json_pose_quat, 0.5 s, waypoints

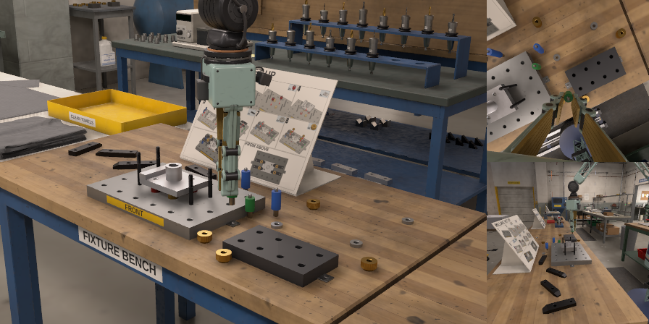R 764 -216 985, -1 -1 -100, -57 -82 1, 21. Camera -124 -1056 1436, 70 63 -32, 67 -74 1
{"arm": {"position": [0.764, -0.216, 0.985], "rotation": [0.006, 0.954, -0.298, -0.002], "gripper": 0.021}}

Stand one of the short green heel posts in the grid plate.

{"arm": {"position": [0.799, -0.127, 0.965], "rotation": [-0.001, 0.892, -0.452, -0.001], "gripper": 0.000}}
